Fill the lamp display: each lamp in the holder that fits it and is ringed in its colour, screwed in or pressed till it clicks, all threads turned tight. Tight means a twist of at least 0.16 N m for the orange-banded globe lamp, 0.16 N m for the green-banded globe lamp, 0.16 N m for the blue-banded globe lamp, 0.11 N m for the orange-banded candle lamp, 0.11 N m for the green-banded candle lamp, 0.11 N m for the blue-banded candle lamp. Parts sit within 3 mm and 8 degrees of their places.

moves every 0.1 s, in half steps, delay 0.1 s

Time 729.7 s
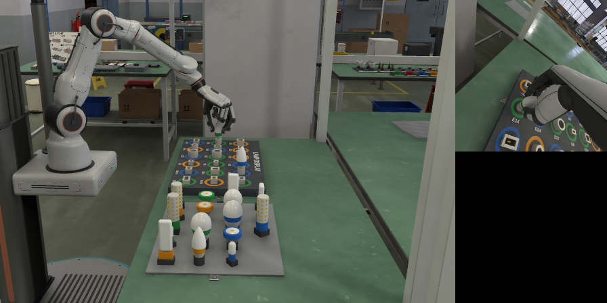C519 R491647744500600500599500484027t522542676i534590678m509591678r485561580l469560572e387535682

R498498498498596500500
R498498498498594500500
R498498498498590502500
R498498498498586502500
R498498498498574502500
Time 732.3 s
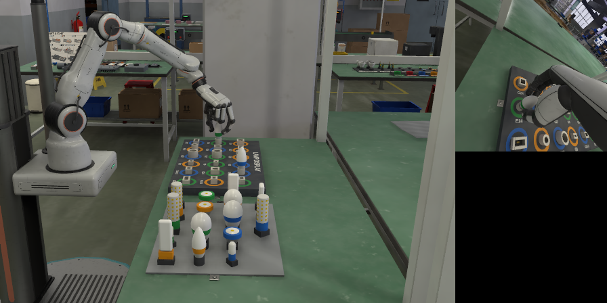C519 R491648744499600497596500471039t521537676i534597678m509596678r486557590l469556581e390537687

R497496496504434499500l501500502
R499496496504446499500r500500502
R501496496504456497500l500499501
R502496498504462497500l500499501
R500496498502466500500
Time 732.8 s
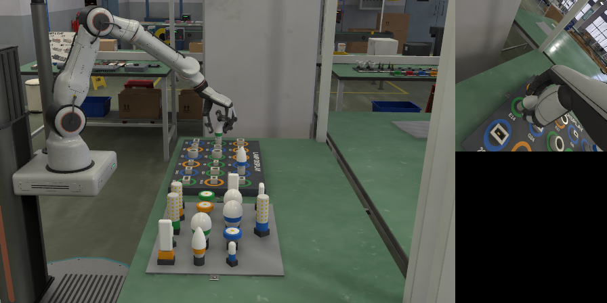C519 R491648744500600498595501532039t521537676i534597678m509596678r486557594l470556584e386533677

R499496496502468502500
R499498496502470500500
R500498498502472500500
R500498498502470502500
R500498498502466502500
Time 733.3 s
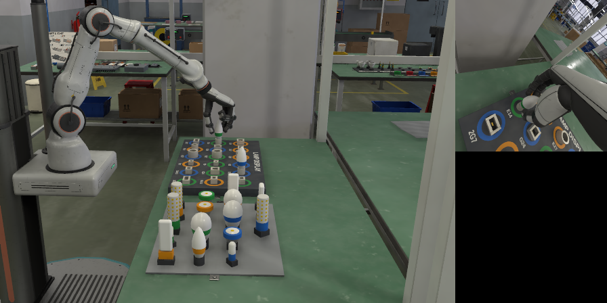C519 R491648744500600498581501559039t521537676i534597678m509596678r486557594l469555584e388533675

R500498498502464500500
R500496498502460500500
R500498498502454502500
R500498498502446502500
R500498498502436502500
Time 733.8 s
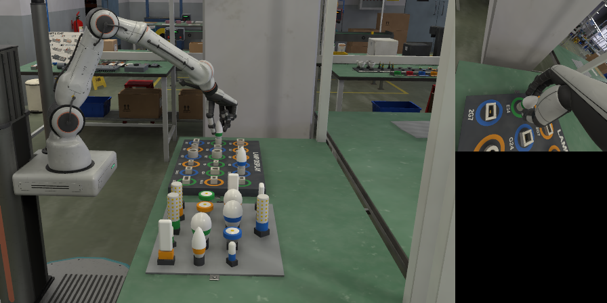C519 R491648744501600499550501586039t521537676i534597678m509596678r486557594l469555584e395536675

R500496498500426502500
R500498498500416502500
R500498498500410502500
R499500496501422504500
R499500496501440504500
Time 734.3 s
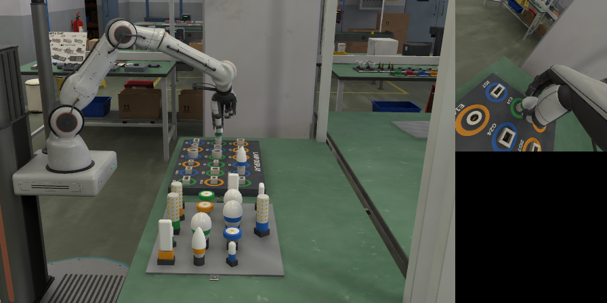C519 R491647744502600499486501599039t521537676i534597678m509596678r486557594l469555584e409545678

R497500496501464504500
hold
hold
hold
R498498498498504500500t500502500i500498500m500498500
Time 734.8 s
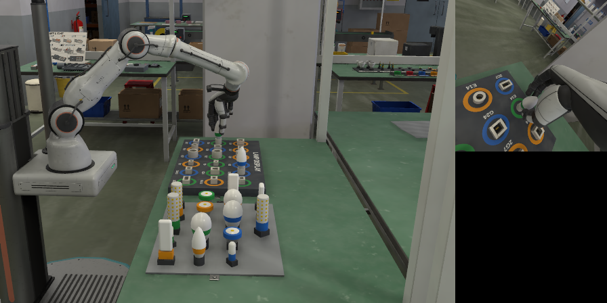C519 R491648744500600500457500590039t521537676i534597678m509596678r486557594l469555584e417552680

R498498498498508500500t500505500i500495500m500496500
R498496498500510500500m500496500
R500496498500510500500t500504500i500495500m500496500
R498498498500510500500t500499500i500495500m500496500
R498498498500514500500t500501500i500499500m501500500
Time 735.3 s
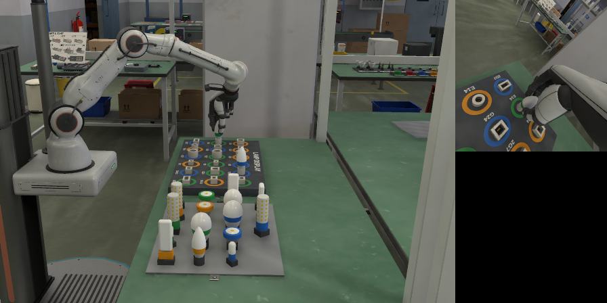C519 R491647744500600499464501593030t521540677i534592678m509592678r486557594l469555584e416551680

R497498496502522500500t501510498i499497499m500497499r500500498l501500499
R497498496502532498500t502520495i499494498m499494497r500500496l501501496
R498498498500558498500t503524493i498490497m499490496r500500496
R498498500500580498500r500500496l501501496
R498496498500586498500t502523493i498488496m500489496r500500496l501501497
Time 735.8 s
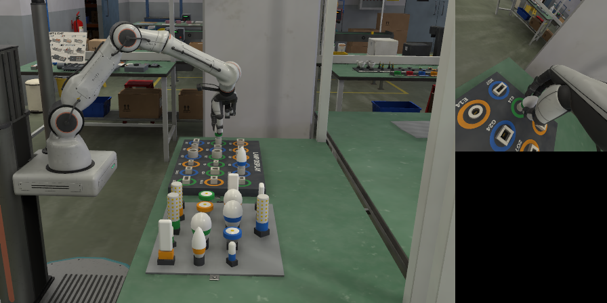C519 R491648743499600499492501600026t521543676i534590678m509591677r486557590l470556581e409544677

R498496498500580498500r500500496l501501497
R498496498499570496500r500501496l500501497
R498496498499558496500r500501496l500501497
R498496498499548496500
R498496498500542498500r499501496l500501497
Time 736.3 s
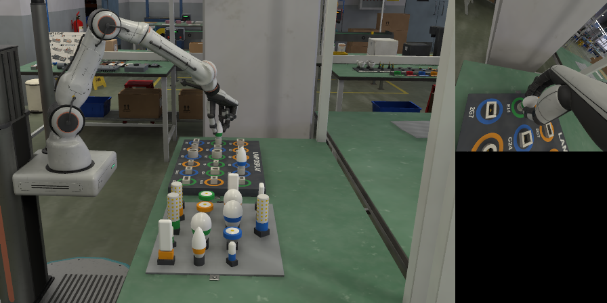C519 R491648744499600499559501581026t521543676i534590678m509590677r486558584l470558576e393535675

R498496498500536498500
R498498498498532498500
R498496498498532498500r500502499
R498496498500530500500
R498496498500530500500
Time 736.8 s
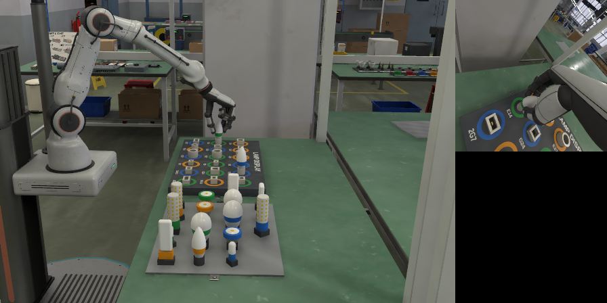C519 R491648744500600499583501556026t521543676i534590678m509591677r486559580l469559573e388533675

R498496498498530500500
R498498498498534498500
R498498498500538498500
R498498498500544500500
R500498498498554500500
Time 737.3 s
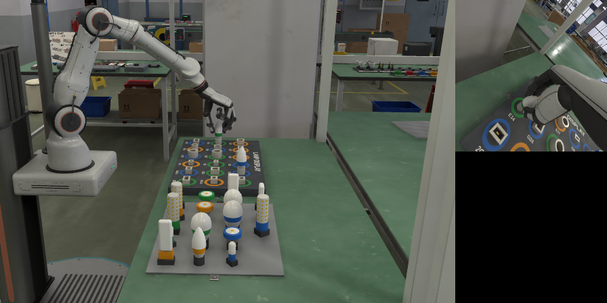C519 R491648744500600499596500529026t521543676i534590678m509591677r486560580l469559573e386533677

R500498498498564500500
R500496498498578500500
R499496496498586500500
R498496498498580500500
R498496498498566500500
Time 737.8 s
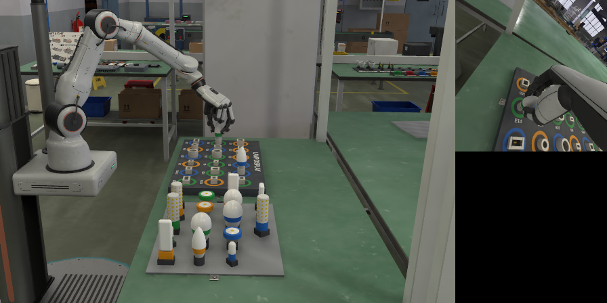C519 R491648744500600500591500459026t522543676i534590678m509590677r486560580l469559573e391539690

R497496496498552500500
R497496496498544500500
R497496496498542502500
R497496496498540502500t504523493i498489497r499501499
R497496496500540502500
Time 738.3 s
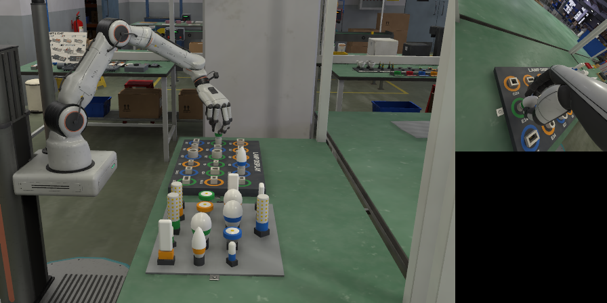C519 R491648744500600499563499423026t520543676i534589678m509591677r486560580l469559573e398547699

R497498494500538502500
R497498494500528502500
R496496497498518502500t507523493l500500499
R498498498500500500500
Rt509523493
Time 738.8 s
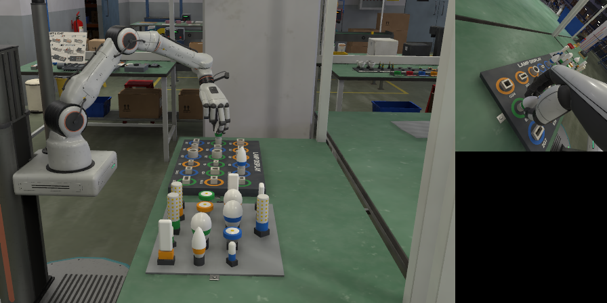C519 R491648744500600499542499409026t518543676i534589678m509591677r485561580l469559572e403552702

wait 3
R497500496t509521494i498491497m499490496
R497502496t504510498i499496499m500495499
Rt500499500i500501500m500501500
Ri500501500
R498502498t500499500i500502500m500502500
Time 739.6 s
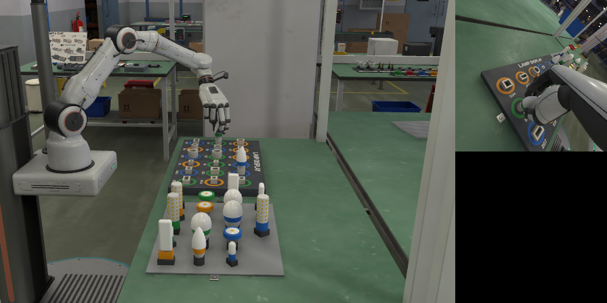C519 R491648744500600499545499411029t518541676i535590678m509592677r485561579l468559572e402551702

Rt500499500i500502500m500502500
Rt500497500i500504500m500504500
Rt502495500i499505500m500504500r500498506l501498505
R498484498t502495500i499505500m500505500
R499462496t502494500i500506500m500506500r500499503l502496505
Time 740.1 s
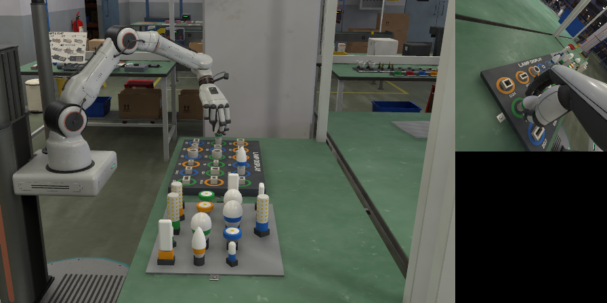C519 R491648744500600499545499411038t519536676i534596678m509596678r485559583l469558575e402551702

R498436482500498500500i500505500r501497505l501499506
R497422460500496500500t501498500r501497505
R498426436500494500500r500498505l500501504
R497446414500494500500r500500503l500500503
R497470400500492500500r500500503
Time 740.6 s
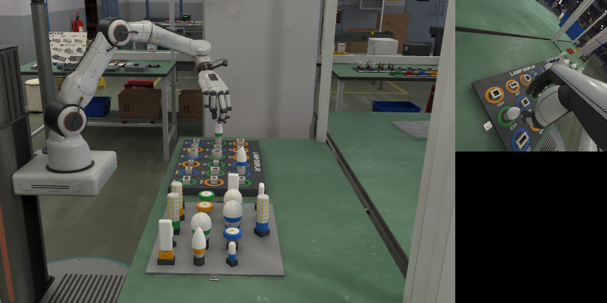C519 R491631734500600499548499412048t521532676i534601678m509601678r486556590l469556582e397544694

R496486392500492500500r500501502
R495494390498492500500r500501502l501500501
R493498390498492500500
R495500390498492500500
R495500388498492500500
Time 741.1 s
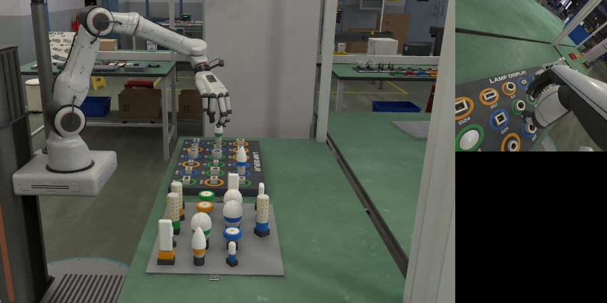C519 R491629705500600500555500417048t521532676i534601678m509602678r486557594l470556585e386533677

R496500392498492500500
R495500390498492498500
R495500390500492498500
R496500392500492498500
R497500387498492498500
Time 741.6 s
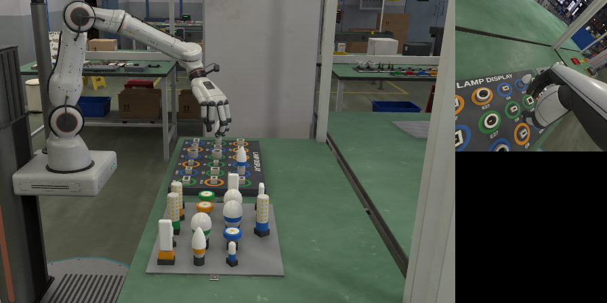C519 R490630676499600501562501422048t521532676i534601678m509602678r486557594l470556585e375528665

R497500387498492500500
R497500387498492500500
R496500392498492498500
R495500390498492498500
R498500391498492498500
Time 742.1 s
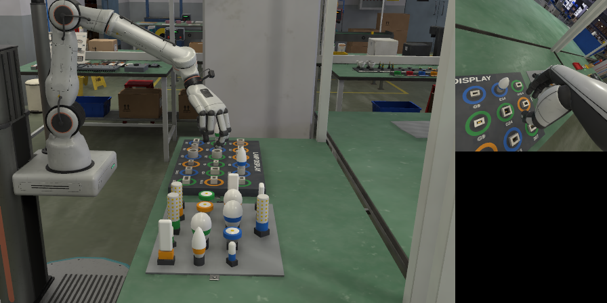C519 R489630646499600501569502427048t521532676i534601678m509602678r486557594l470556585e368527659

R497500387498492498500
R498500391498492498500
R497500389498492498500
R497502389498492498500
R497500387496492499500
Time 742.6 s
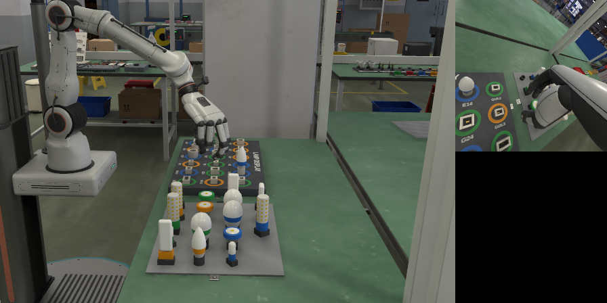C519 R488631616499600501575502434048t521532676i534601678m509602678r486557594l470556585e367527657

R498500391496492499500
R497500389498492498500
R497500389498492498500
R497500389498492498500
R496502392498492500500
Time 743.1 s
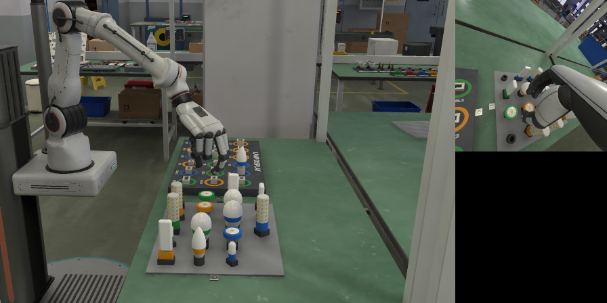C519 R488632586499600500580501440048t521532676i534601678m509602678r486557594l470556585e374528650

R495502390498492500500
R497500389498492498500
R498500391498492498500
R496500394498492498500
R496502392500492498500
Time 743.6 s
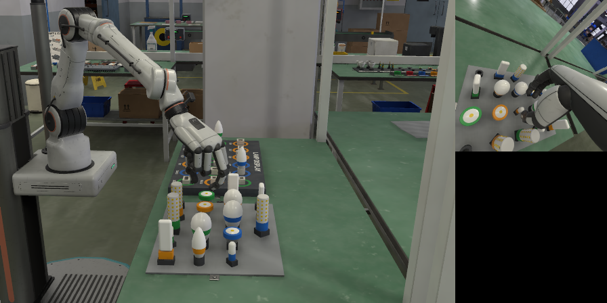C519 R487632557498600500585502447048t521532676i534601678m509602678r486557594l470556585e383533637

R496502394500492498500
R496502392498492498500
R496502394498492498500
R497508398498492498500
R498514409498492498500
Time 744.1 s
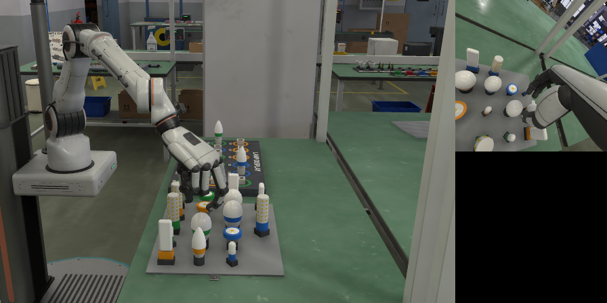C519 R486634527498600501589502454048t521532676i534601678m509602678r486557594l470556585e392543618

R499520432498494498500
R499524460
R498518484
R498506498
R498498502
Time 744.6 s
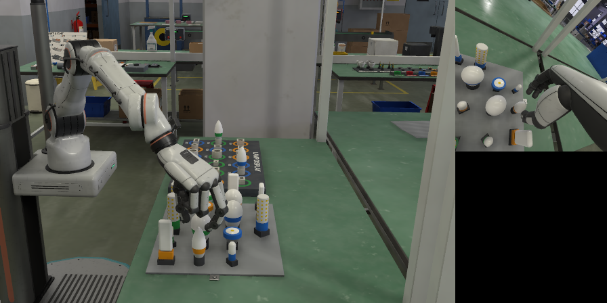C519 R486639514499600501591501458048t521532676i534601678m509602678r486557594l470556585e396554606

hold
hold
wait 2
R499498506
hold
hold
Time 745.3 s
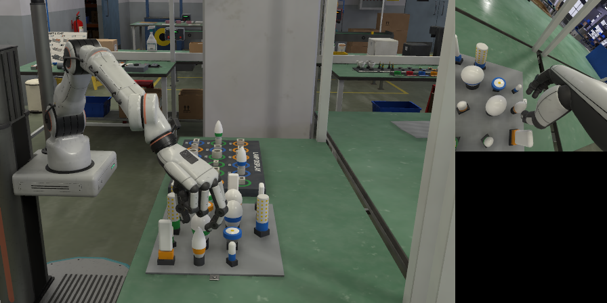C519 R486640514499600500590501457048t521532676i534601678m509602678r486557594l470556585e396554606

R498496502
hold
R498498502t501501500i500499500m500499500
R498522502500498500500t501505500i500496500m500496500
R498550502i500496500
R498564502t500504500i500496500m500496500
R498558502t500503500i500496500m500496500
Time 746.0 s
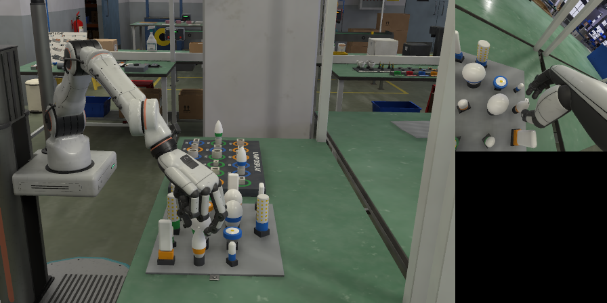C519 R486645514499600500591501458041t522536676i534598678m509598678r486557594l470556585e396555605

R498534502t500503500i500496500m500496500
R498514502t500503500i500496500m500496500
Rt500504500i500496500m500496500
Ri500495500m500496500
Rt499499500i500495500m500499500
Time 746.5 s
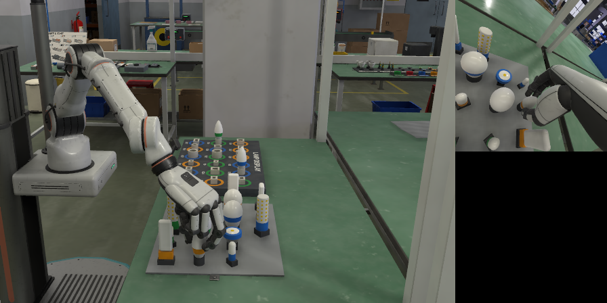C519 R486654514499600500591501458031t522540677i534592678m509592678r486557594l470556585e397557604

Rt500502500i500499500
Rt500509498i499499499m500498499r500500498l500500498
Rt501513497i499497499m500496499r500500496l501500496
Rt501510497m500495498r500500496
R498484500t501510498i499494499m500494498r500500496l501501496
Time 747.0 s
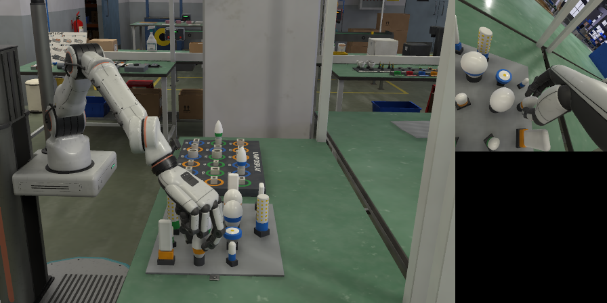C519 R486653514499600500591501458028t522542676i534591678m509592678r486557591l470556583e397557604

R498466500i499494498r499500496l501501496
R498438502r499500496
R499414506500498500500t501511497r500501496l500501497
R498398518500492500500t501513497i499494499m500494498r500501496l500501497
R495400537500486500500t501514496i499493498r500501496l500501497
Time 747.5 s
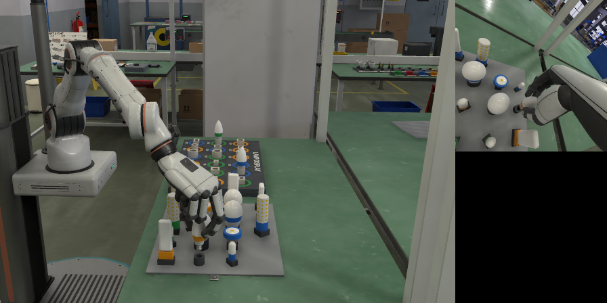C519 R486642514499600500591501459027t522542677i533590678m509591678r486557585l470557577e396554606

R494414559500478500500t501514496m500493497r499501497l500501497
R491436582500468500500r499502498
R490464592502464502500l500501498
R491482596502462502500r500502499
R491496598502462502500
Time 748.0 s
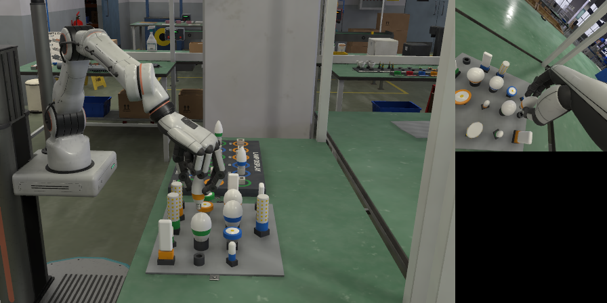C519 R485623531499600499598500480027t522542676i534590678m509591677r486559580l469559573e390544616

R489502598502462500500m499493498r500502499
R489504598504462499500
R491504596504462501500
R491506598504460501500
R491506596502462502500
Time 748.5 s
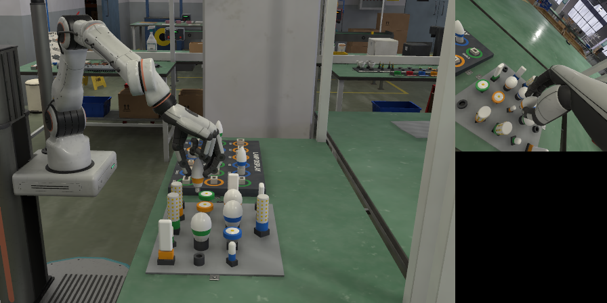C519 R482623559500600499598501519026t522542676i534590678m508591678r486561580l469559572e385537627

R491506598502462502500
R491506600502460502500
R491506596504462501500
R489504596504462501500
R489504596502462502500
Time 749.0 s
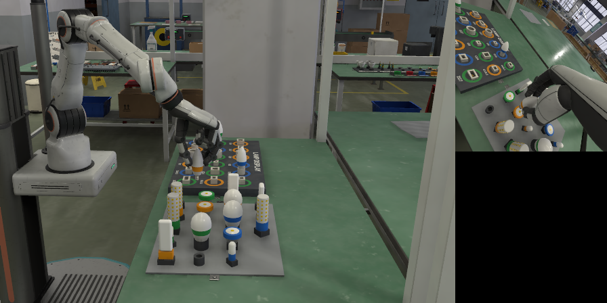C519 R480624585500600499586501552026t522542676i534590678m508591678r486561580l469559572e383533635

R491506596502462502500
R491506596504462501500
R490506594504462501500
R491506598502462502500
R491506598502462502500
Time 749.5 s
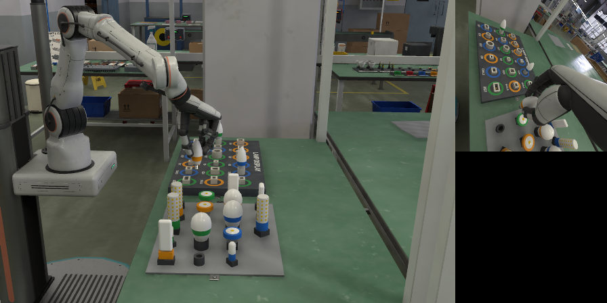C519 R478625607500600499565501576026t522542676i534590678m508590678r486561580l469559572e382531640

R491504598502462502500
R489504596502462502500
R490506594504462499500
R491506596504462499500
R491504596502462502500
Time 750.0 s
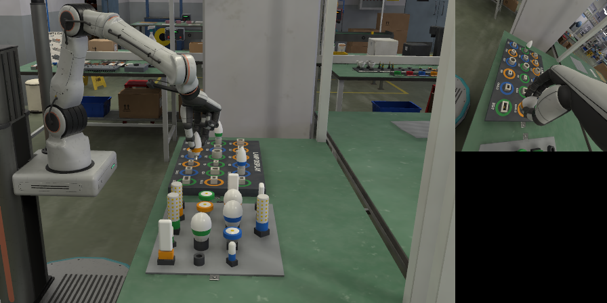C519 R475627635500600499531501595026t522542676i534590678m508590678r486561580l469559572e382530647

R489504598502462502500
R490506594502462502500
R490506594502462502500
R491506596502462500500
R489504596504462499500
